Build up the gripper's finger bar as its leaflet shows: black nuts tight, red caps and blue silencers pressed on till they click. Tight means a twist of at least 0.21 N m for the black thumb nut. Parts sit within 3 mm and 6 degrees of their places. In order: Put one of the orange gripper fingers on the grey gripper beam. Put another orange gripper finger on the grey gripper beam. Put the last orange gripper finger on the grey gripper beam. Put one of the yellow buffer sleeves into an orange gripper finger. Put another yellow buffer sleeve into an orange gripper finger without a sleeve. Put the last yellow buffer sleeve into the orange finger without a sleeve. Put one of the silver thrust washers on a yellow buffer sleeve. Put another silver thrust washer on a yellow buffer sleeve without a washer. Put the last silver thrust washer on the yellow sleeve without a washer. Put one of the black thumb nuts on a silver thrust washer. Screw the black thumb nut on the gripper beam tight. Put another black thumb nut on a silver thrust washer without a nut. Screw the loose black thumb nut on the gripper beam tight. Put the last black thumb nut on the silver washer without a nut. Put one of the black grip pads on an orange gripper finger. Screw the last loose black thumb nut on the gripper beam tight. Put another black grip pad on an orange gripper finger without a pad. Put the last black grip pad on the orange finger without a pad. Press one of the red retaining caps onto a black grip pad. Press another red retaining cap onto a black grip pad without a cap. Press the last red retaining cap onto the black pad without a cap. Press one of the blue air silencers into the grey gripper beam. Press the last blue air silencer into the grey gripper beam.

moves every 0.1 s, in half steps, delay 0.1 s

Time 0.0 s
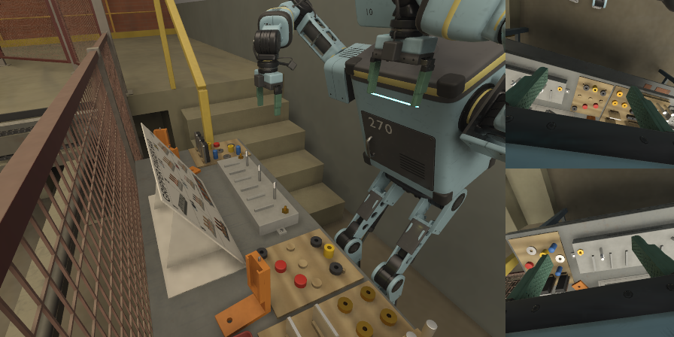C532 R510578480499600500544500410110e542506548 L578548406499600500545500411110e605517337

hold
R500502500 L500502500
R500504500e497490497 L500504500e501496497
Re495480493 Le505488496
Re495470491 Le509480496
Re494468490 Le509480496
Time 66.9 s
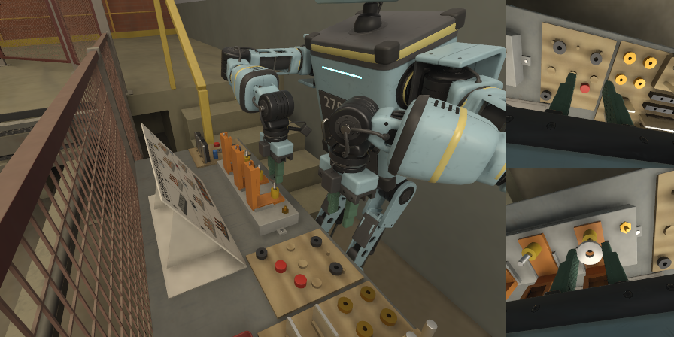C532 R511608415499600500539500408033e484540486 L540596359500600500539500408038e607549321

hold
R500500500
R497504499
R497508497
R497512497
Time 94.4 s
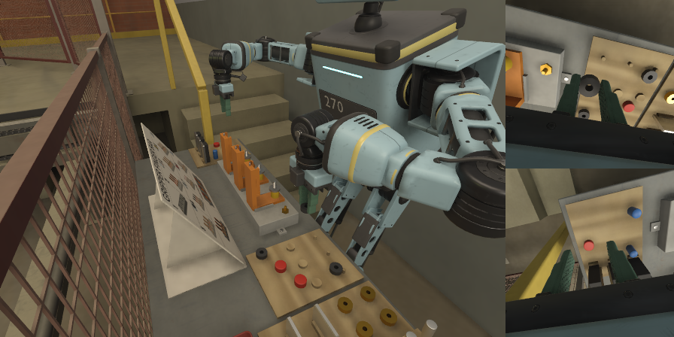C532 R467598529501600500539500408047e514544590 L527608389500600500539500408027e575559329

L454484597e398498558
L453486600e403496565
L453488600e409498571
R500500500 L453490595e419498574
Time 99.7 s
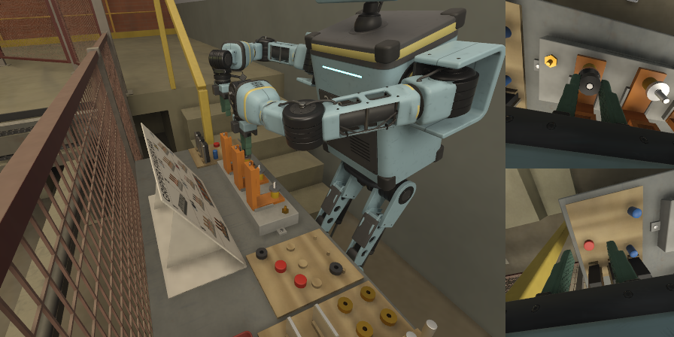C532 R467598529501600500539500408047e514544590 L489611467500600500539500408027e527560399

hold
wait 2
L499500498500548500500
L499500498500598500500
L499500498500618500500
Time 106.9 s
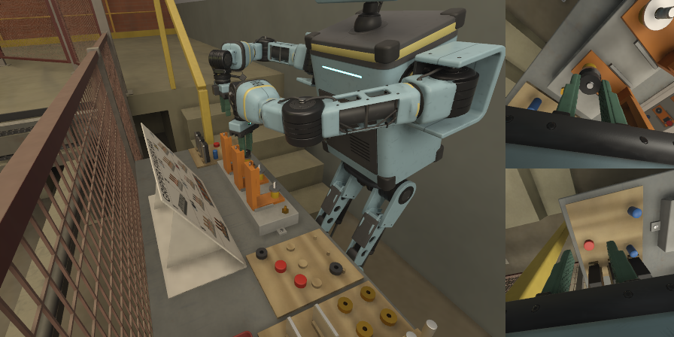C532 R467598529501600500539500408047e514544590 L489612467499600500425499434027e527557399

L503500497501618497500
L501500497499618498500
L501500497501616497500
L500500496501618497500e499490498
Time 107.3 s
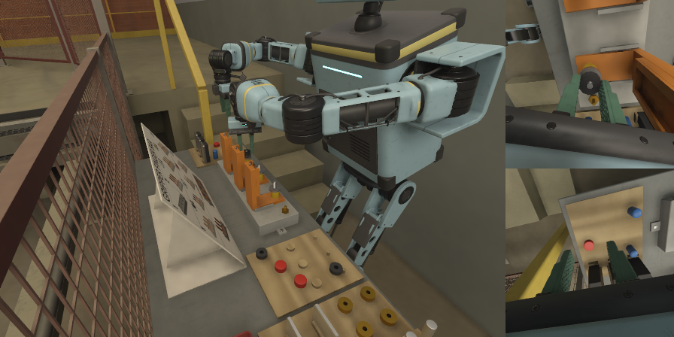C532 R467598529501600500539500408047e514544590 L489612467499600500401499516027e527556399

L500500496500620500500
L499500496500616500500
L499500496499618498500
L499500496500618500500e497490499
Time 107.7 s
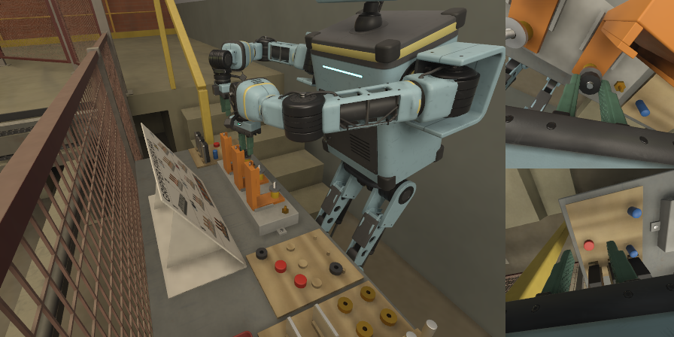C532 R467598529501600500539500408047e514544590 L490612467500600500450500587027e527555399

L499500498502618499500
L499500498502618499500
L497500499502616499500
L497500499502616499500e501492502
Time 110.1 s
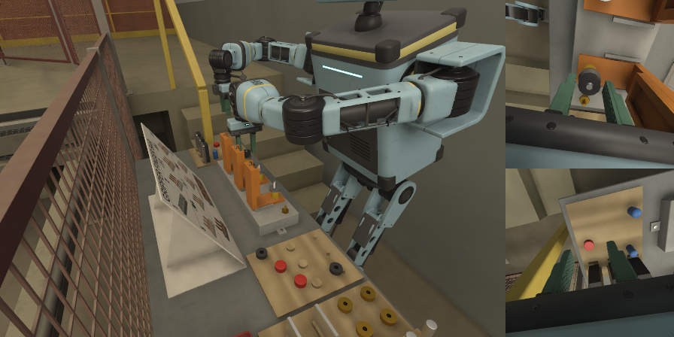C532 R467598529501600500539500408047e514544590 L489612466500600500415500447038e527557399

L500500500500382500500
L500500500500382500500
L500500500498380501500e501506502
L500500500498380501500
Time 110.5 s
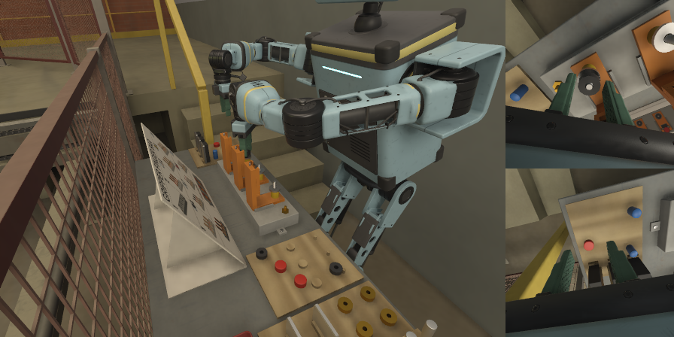C532 R467598529501600500539500408047e514544590 L489612466500600500488500401038e527559399

L500500500500382500500
L500500500500382500500
L500500500498382501500e503508501
L500500500498384501500
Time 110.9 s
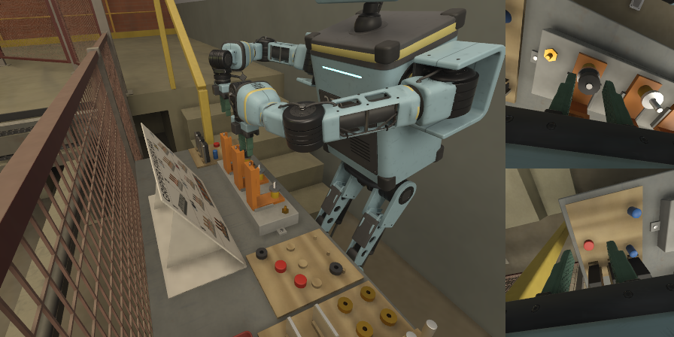C532 R467598529501600500539500408047e514544590 L489612466500600500569500428038e527561399

L500500500500380500500
L502502499500380500500e503512501
L500500500498390501462
L500500500498432501500
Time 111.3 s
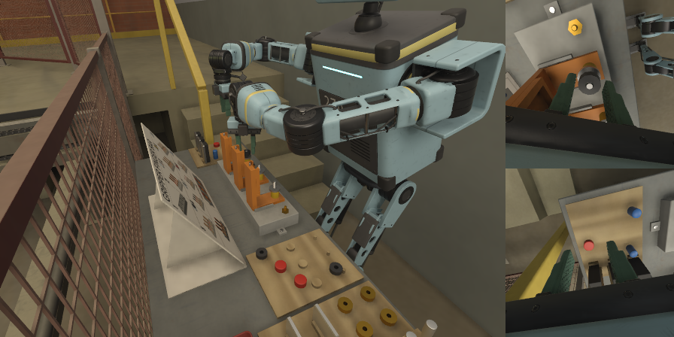C532 R467597529501600500539500408047e514544590 L489612466500600500600500507038e528564400

L500502500500476500500
L500500500
hold
hold
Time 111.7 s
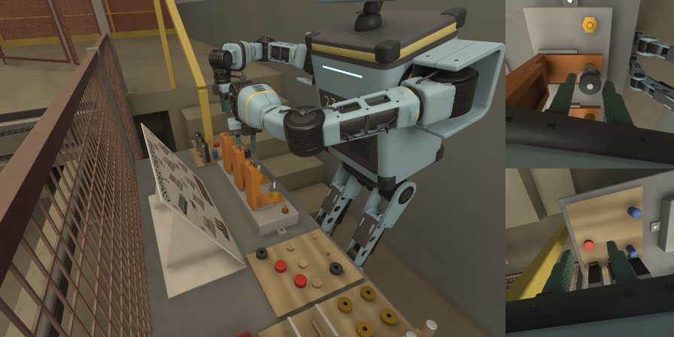C532 R467598529501600500539500408047e514544590 L489612466500600500598500517029e528564400

hold
hold
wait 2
L500500500500550500500
L500500500500598500500
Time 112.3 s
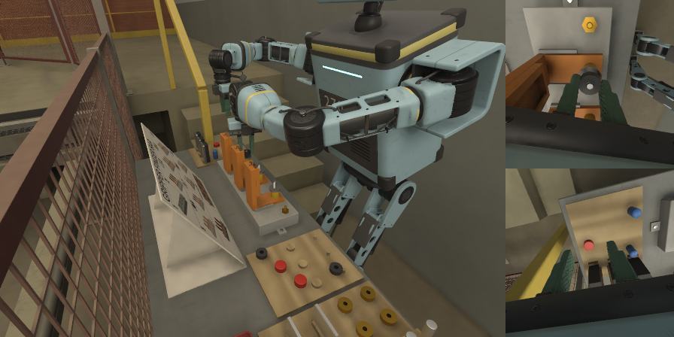C532 R467598529501600500539500408047e514544590 L489612466500600500600500503027e528564400

L500500500502616499500e497482497
L500500500502618499500
L502500499502618499500
L502500499499618498500
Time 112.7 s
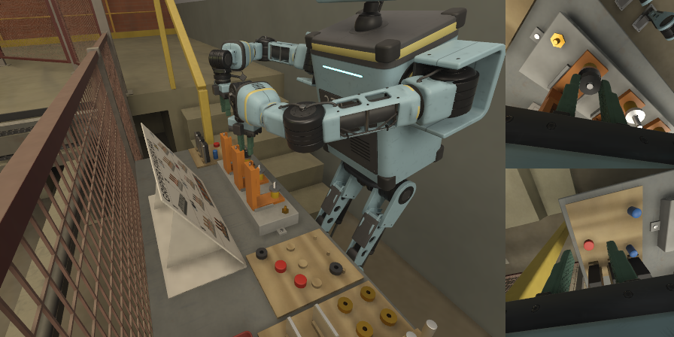C532 R467598529501600500539500408047e514544590 L489612466500600500566500425027e528561399

L502500499500620500500e496486500
L502500499502620499500
L502500499501618497500
L504498499499616498500
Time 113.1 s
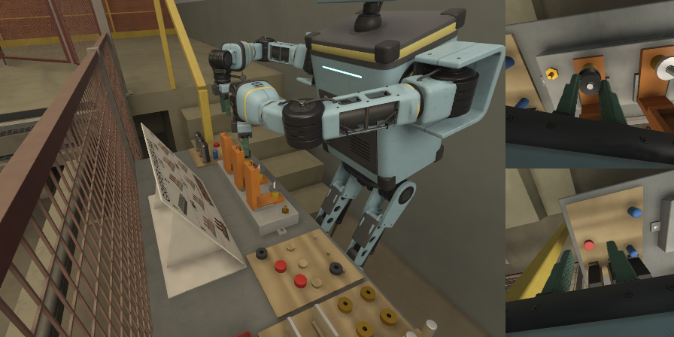C532 R467598529501600500539500408047e514544590 L489612467500600500483500401027e527559399

L504498499500620500500e499486498
L503498497502618499500
L503498497502618499500
L501498497501618497500
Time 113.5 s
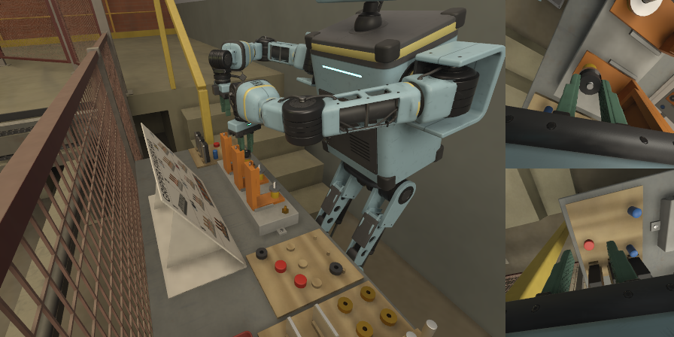C532 R467598529501600500539500408047e514544590 L489612467499600500413499451027e527557399

L501498497499620498500e497488499
L501498497500620500500
L501498497502618499500
L500498496501618497500e500490500
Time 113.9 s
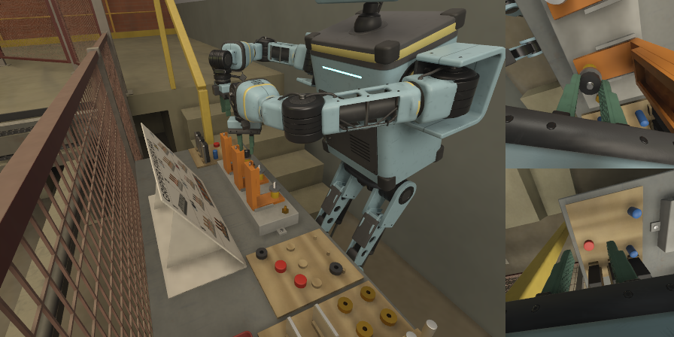C532 R467598529501600500539500408047e514544590 L489612467499600500407499537027e527556399

L499498496500618500500
L499498496500618500500
L499498498500618500500
L499498498500618500500e498492501
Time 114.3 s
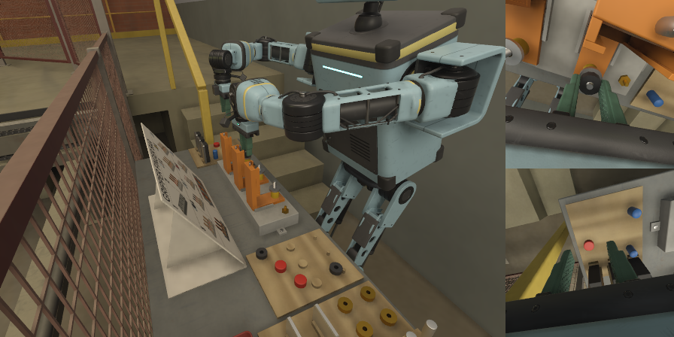C532 R467598529501600500539500408047e514544590 L490612467500600500470500595027e527555399

L499498498502620499500
L499498498502620499500
L497498499502618499500e500492500
L497498499502610499515
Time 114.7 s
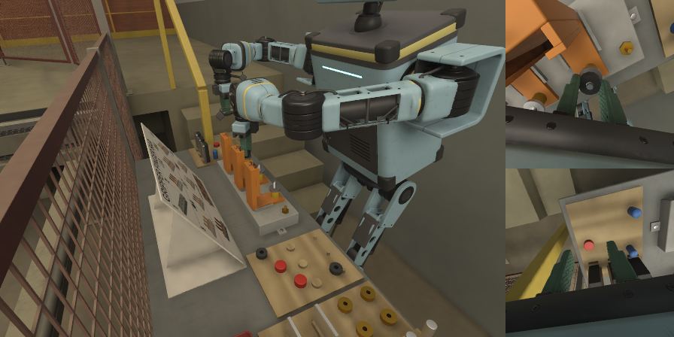C532 R467598529501600500539500408047e514544590 L489613466500600500556500583027e526553399

L498498501502568499511
L500500500502524499500
L500502500500504500500
L500500500500492500500
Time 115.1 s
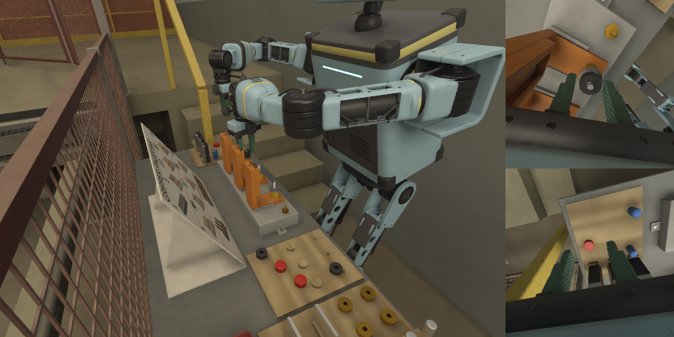C532 R467598529501600500539500408047e514544590 L489612466500600500578500562038e526553399

L501500502500450500500
L500500500498406501500e500500500
L500500500498386501500
L500500500500382500500
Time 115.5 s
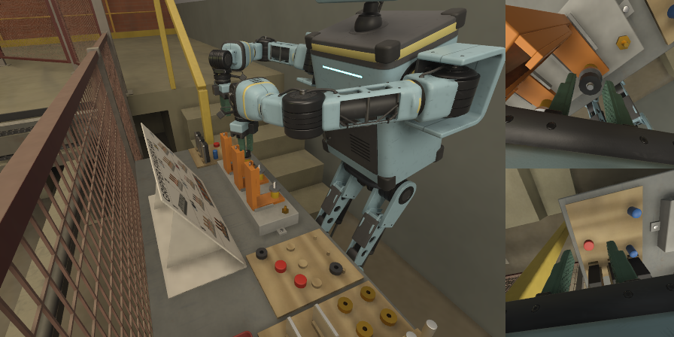C532 R467598529501600500539500408047e514544590 L489612466500600500531500595038e526553399

L502500499500382500500e500502500
L500500500498382501500
L500500500498384501500
L500502500500382500500
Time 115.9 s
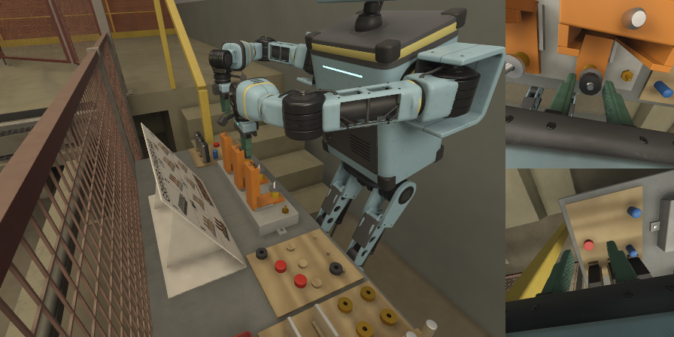C532 R467598529501600500539500408047e514544590 L489612466500600500446500584038e527555399

L500500500500382500500e500502500
L500500500497382499500
L500498500498382501500
L500500500498380501500e499506498
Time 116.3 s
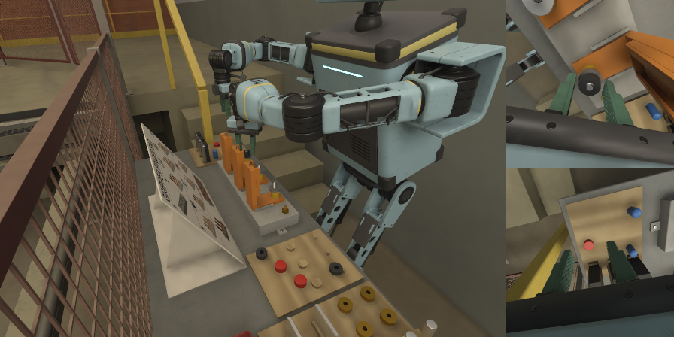C532 R467598529501600500539500408047e514544590 L489612467500600500401500511038e527556399

L500500500500382500500
L500500500500382500500
L500498500498382501500e503504501
L500502500498382501500
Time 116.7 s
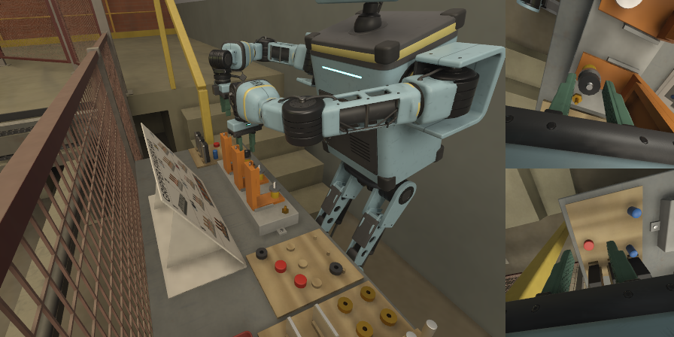C532 R467597529501600500539500408047e514544590 L489612466500600500429500430038e527557399

L500502500500382500500
L500502500500380500500e500508500
L500500500498382501500
L500500500498382501500
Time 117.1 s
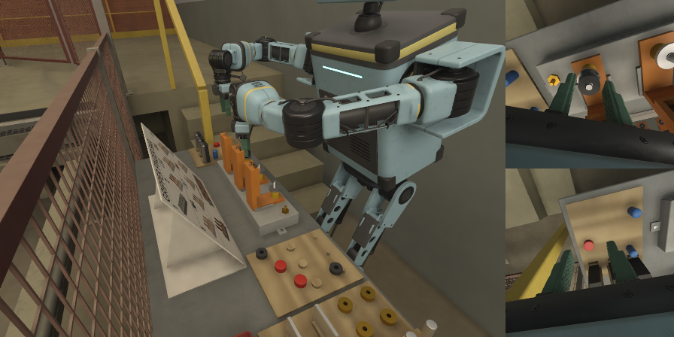C532 R467598529501600500539500408047e513544590 L489612466500600499510500400038e527559399

L500500500500382500500e503510501
L500500500500382500500
L500500500498380501500
L502502499498382501500e501512502
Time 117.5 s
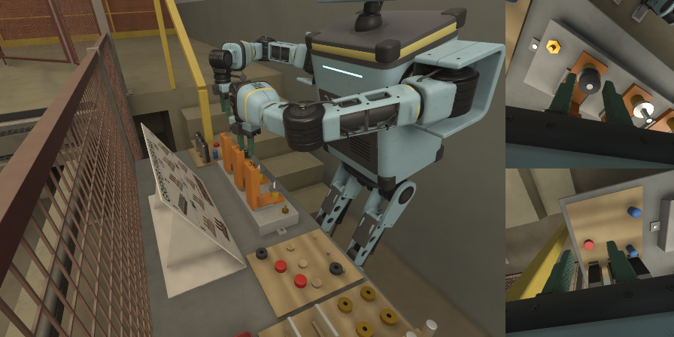C532 R467598529501600500539500408047e514544590 L489613466500600500584500445038e528562400

L500498500498382501500
L500498500500388500462
L500500500500430500500
hold
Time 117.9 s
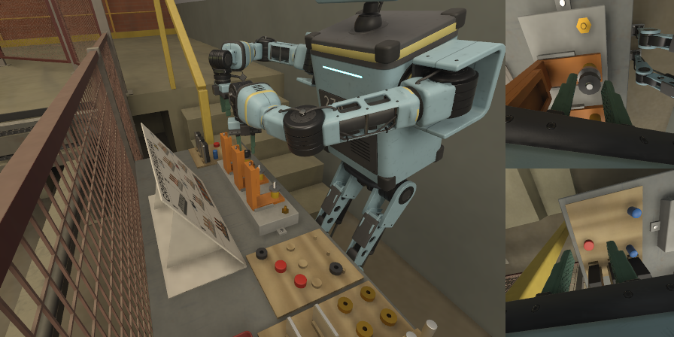C532 R467598529501600500539500408047e514544590 L489612466500600500599500516027e528565400

L500500500500496500500
hold
hold
L500500500500550500500e497488497
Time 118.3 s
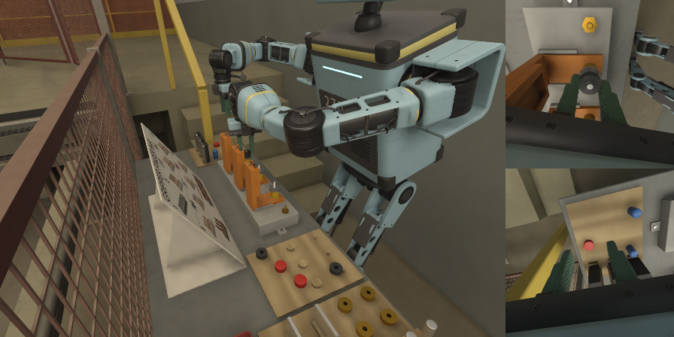C532 R467598529501600500539500408047e514544590 L489612466500600500598500518027e528565400

L500502500500600500500
L500502500502618499500
L500500500502618499500e499484496
L502500499502618499500
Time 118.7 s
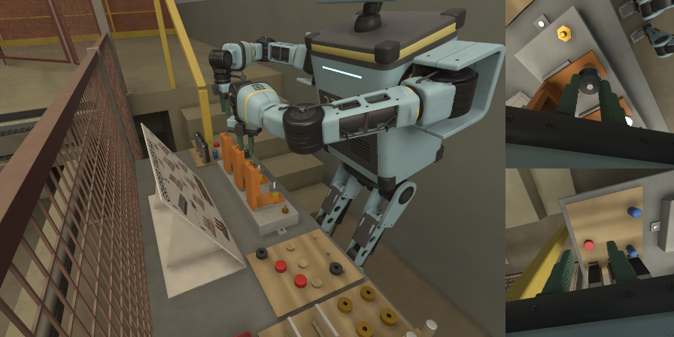C532 R467598529501600500539500408047e514544590 L489612466500600500581500441027e527561399

L502500499502620499500
L502500499502620499500
L502500499502618499500e497486499
L502500499502620499500
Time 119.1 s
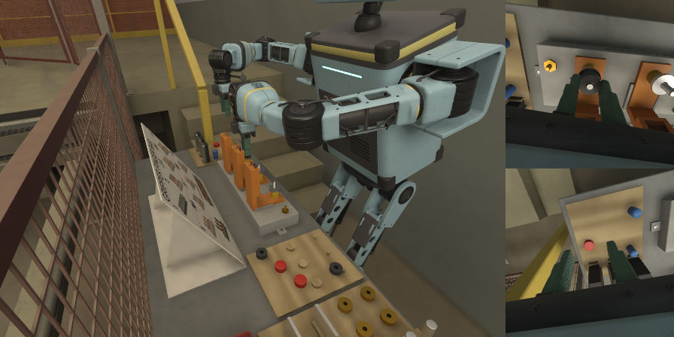C532 R467598529501600500539500408047e514544590 L489612467500600500505500400027e527559399

L502500499502618499500
L502500499502618499500
L501500497502620499500e499490496
L501500497502618499500
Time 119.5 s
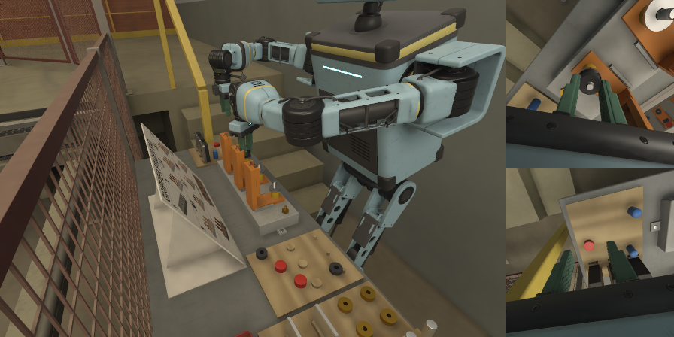C532 R467598529501600500539500408047e514544590 L489612467499600499425499434027e527557399

L501500497501618497500
L501500497501618497500e499492498
L501500497501618497500
L501500497501618497500
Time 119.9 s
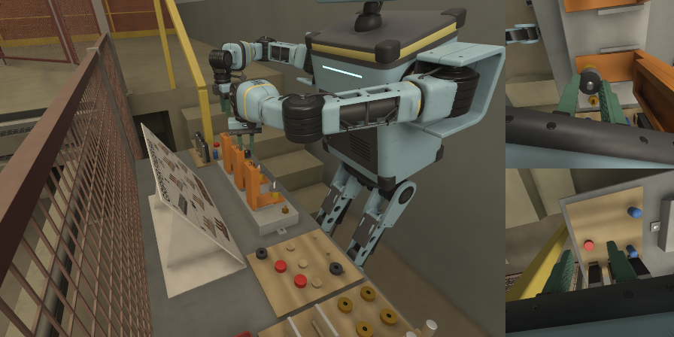C532 R467598529501600500539500408047e514544590 L489613467499600500401499516027e527555399

L501500497501618497500e499492498
L499500498501618497500
L499500498501618497500
L499500498501620497500
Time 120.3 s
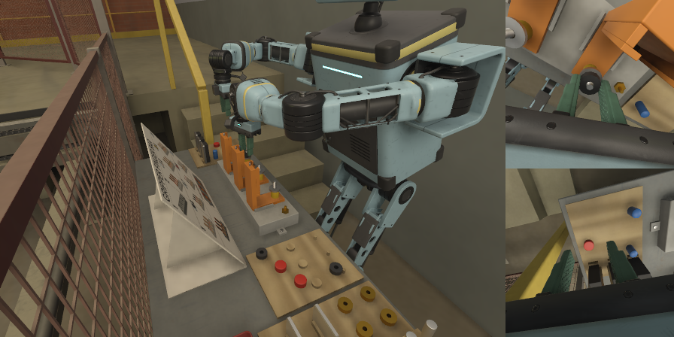C532 R467598529501600500539500408047e514544590 L489613467500600500450500587027e527555399

L499500498500618500500e500492500
L499500498500618500500
L499500498500618500500
L499500498502620499500
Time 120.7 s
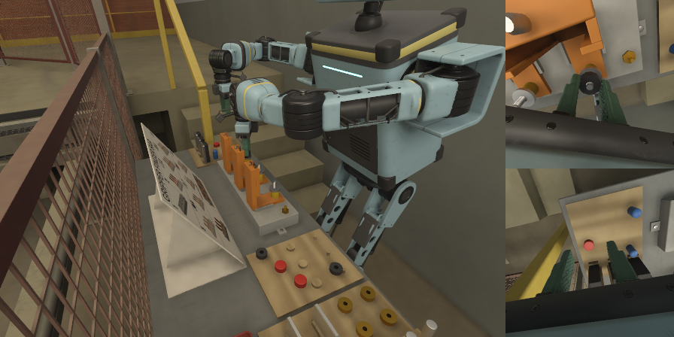C532 R467598529501600500539500408047e514544590 L489613467500600500535500594027e527554399

L498500501502612499514e497492499
L500500500502570499511
L500500500
L500498500500504500500
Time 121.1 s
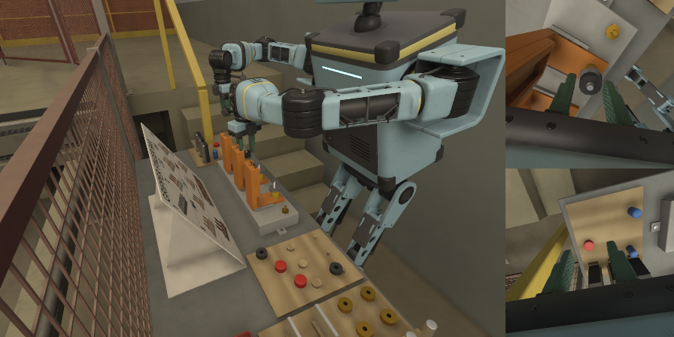C532 R467598529501600500539500408047e513544590 L489613466500600500578500562038e526553399

L500500500500492500500
L501500502500450500500
L500500500500406500500
L500502500500386500500e501502502
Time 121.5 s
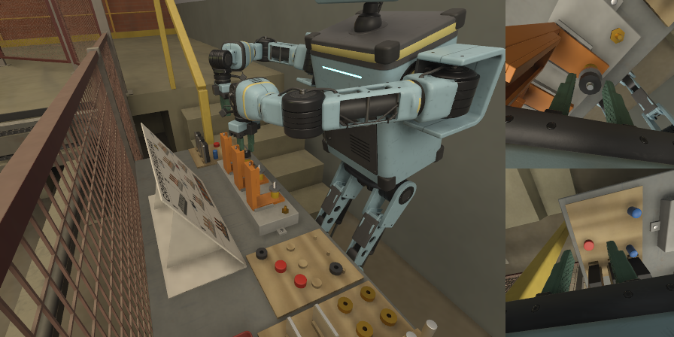C532 R467598529501600500539500408047e514544590 L489613466500600500552500586038e526553399

L500502500498382501500
L500500500498380501500
L500500500500382500500
L500498500500382500500e500502500
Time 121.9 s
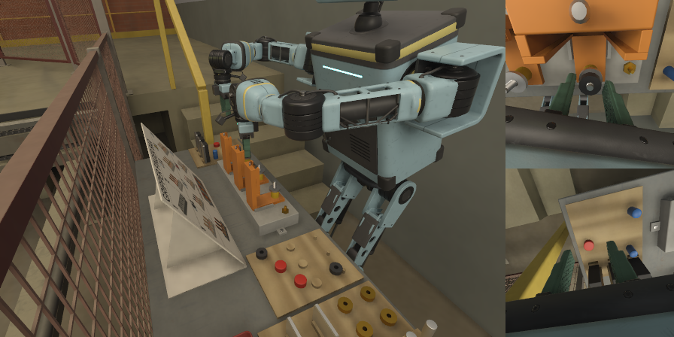C532 R467598529501600500539500408047e514544590 L489613466500600500466500594038e527555399

L500500500498382501500
L500500500498382501500
L500502500500382500500e500504500
L500500500500382500500
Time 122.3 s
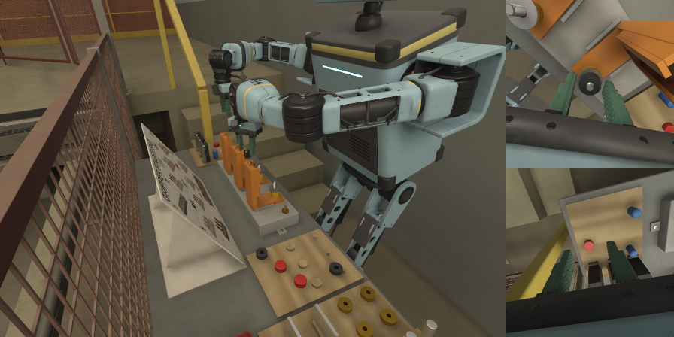C532 R467598529501600500539500408047e514544590 L489613467500600500405500533038e527555399

L500500500498382501500
L500500500497382499500
L500500500500382500500e500504500
L500500500500382500500
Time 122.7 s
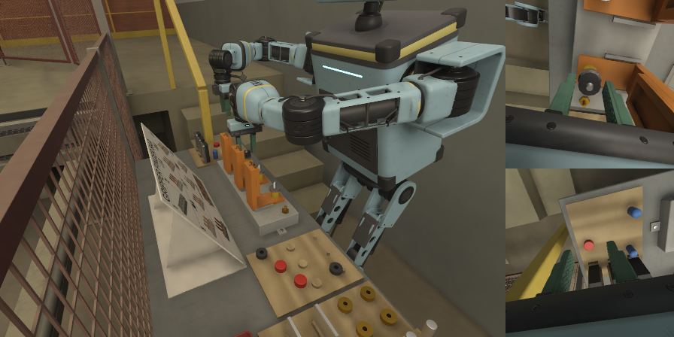C532 R467598529501600500539500408047e514544590 L489613467500600500415500448038e527557399

L500500500498380501500
L500500500498380501500e500508500
L500500500500382500500
L500500500500382500500
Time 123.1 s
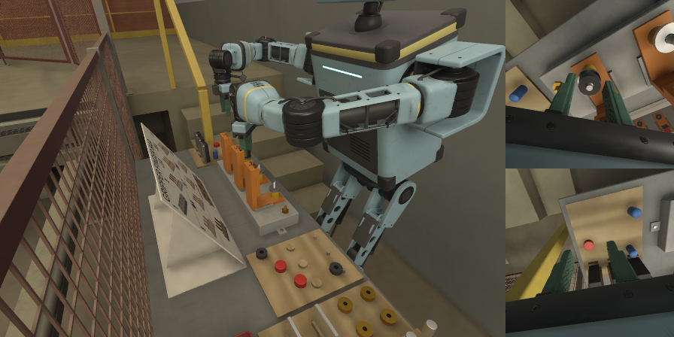C532 R467598529501600500539500408047e513544590 L489613467500600500487500401038e527559399

L500500500498382501500e503506501
L502502499498382501500
L500500500500382500500
L500500500500382500500e503512501
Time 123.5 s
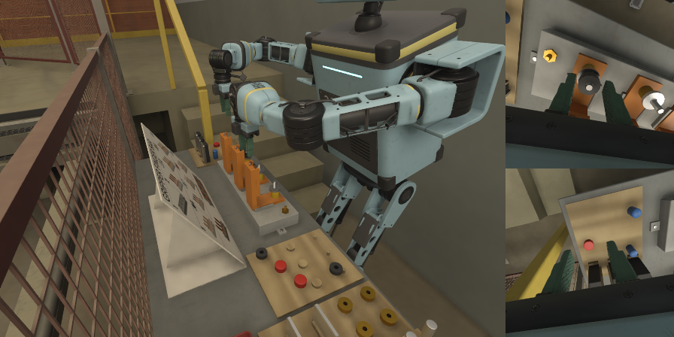C532 R467598529501600500539500408047e514544590 L489613467500600500569500428038e528561399

L500500500498380501500
L500500500498382501500
L500502500498390501500e501512502
L500500500500430500500
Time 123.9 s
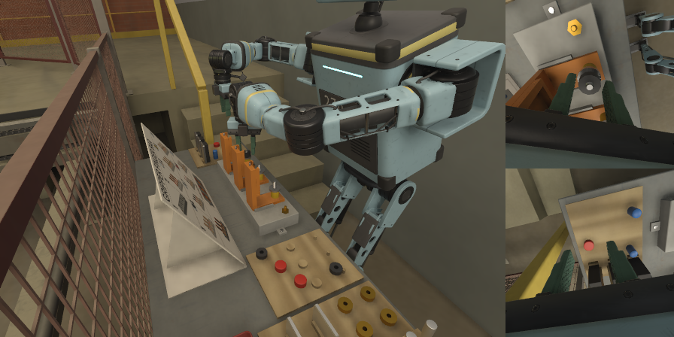C532 R467598529501600500539500408047e514544590 L489613466500600500600500506038e528564400

hold
hold
L500502500500500500500
hold
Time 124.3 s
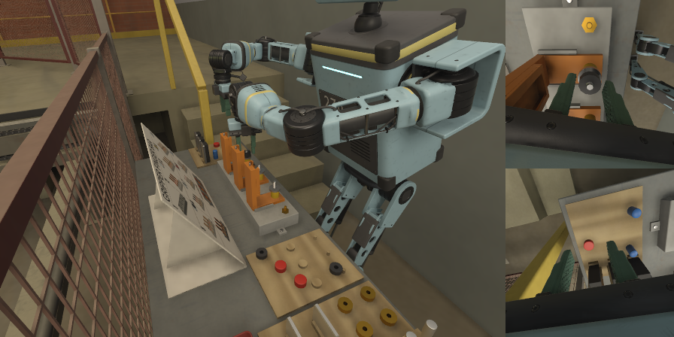C532 R467598529501600500539500408047e514544590 L489613466500600500599500517038e528564400

L500500500500500500462
hold
hold
hold
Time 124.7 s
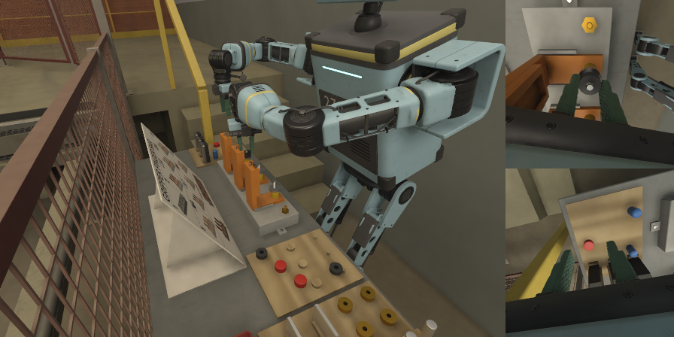C532 R467598529501600500539500408047e514544590 L489613466500600500599500517027e528564400

L500500500500508500500
L500500500500548500500
L500500500500588500500
L500500500502608499500e497484497
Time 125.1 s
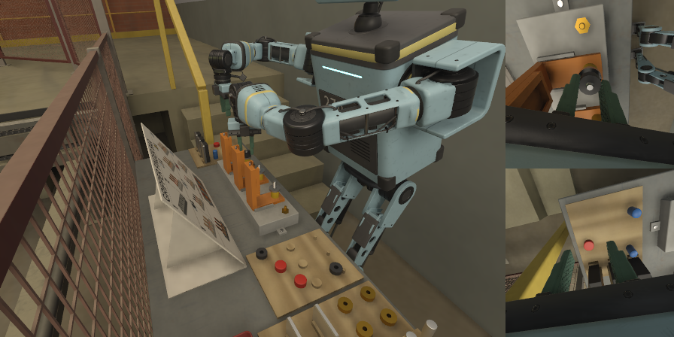C532 R467598529501600500539500408047e514544590 L489613466500600500599500483027e528563400

L500500500502612499500
L502500499500612500500
L502500499500610500500
L502500499502612499500e497486499
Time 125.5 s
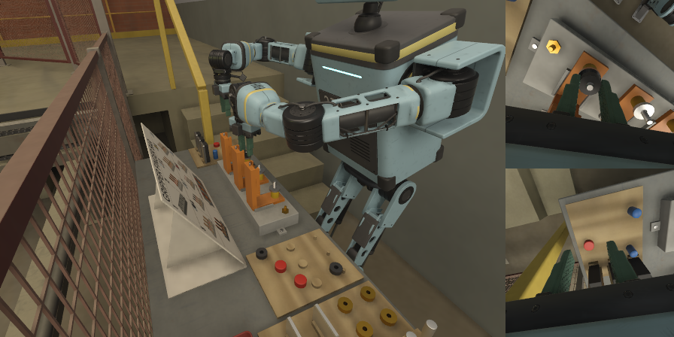C532 R467598529501600500539500408047e514544590 L489613467500600500553500415027e527561399

L502500499502612499500
L502498499502612499500
L502498499500612500500
L502498499502612499500e497488499
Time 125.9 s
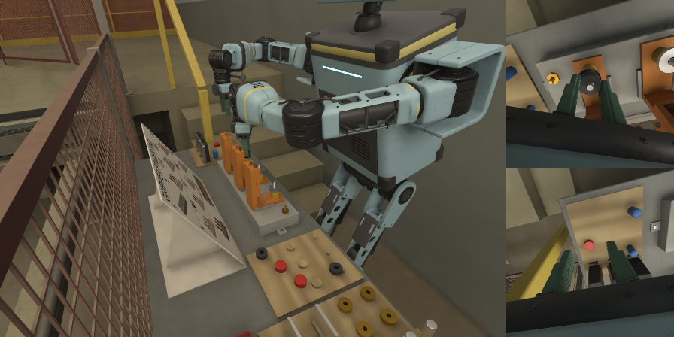C532 R467598529501600500539500408047e514544590 L489613467500600500473500404027e527559399

L502498499502614499500
L501498497502612499500
L501498497502610499500
L501498497502612499500e499488498
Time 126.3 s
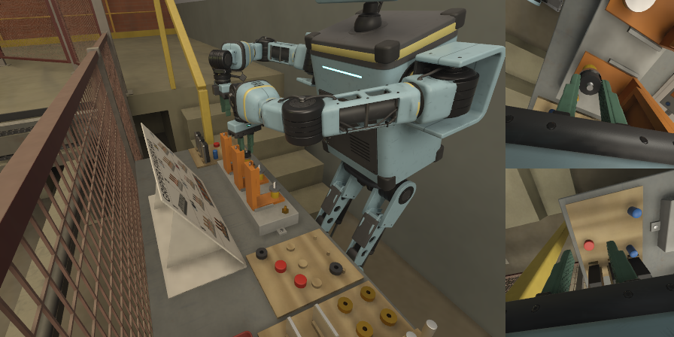C532 R467598529501600500539500408047e514544590 L489613467499600500410499456027e527557399

L501498497502612499500
L501498497501612497500
L501498497499612498500
L501498497500612500500e497492499
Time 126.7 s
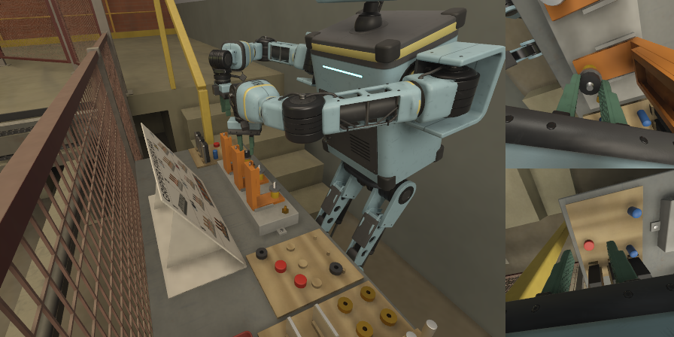C532 R467598529501600500539500408047e514544590 L489613467499600500408500538027e527556399

L499498498501606497500
L499498498499582498500
L499498498500558500500
L499498498500544500500
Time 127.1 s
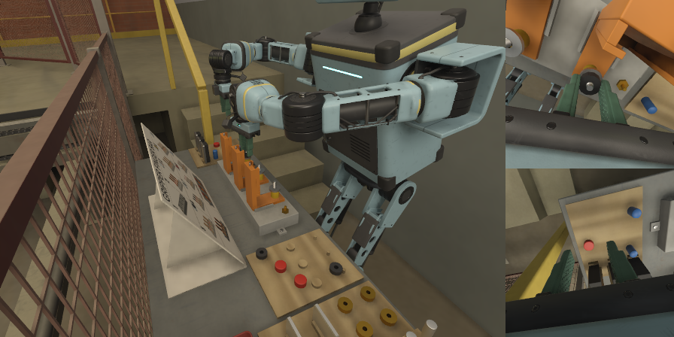C532 R467598529501600500539500408047e514544590 L489613467500600500448500585027e527555399

L499498498500542500500
L499498498500542500500e500492500
L499498498500542500500
L499498498500542500500
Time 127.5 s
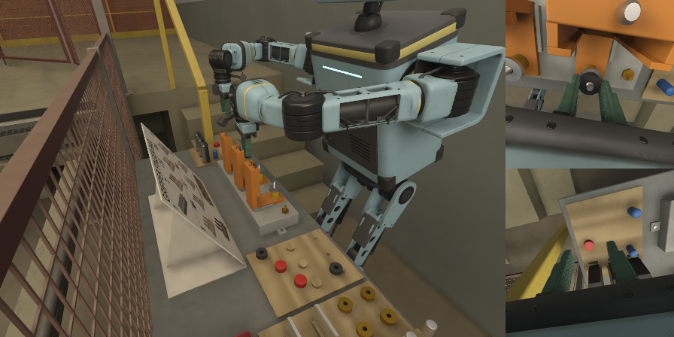C532 R467597529501600500539500408047e514544590 L489613467500600500476500597027e527554399

L499498498500540500500
L499498498500532500500
L500500500500498500500
hold
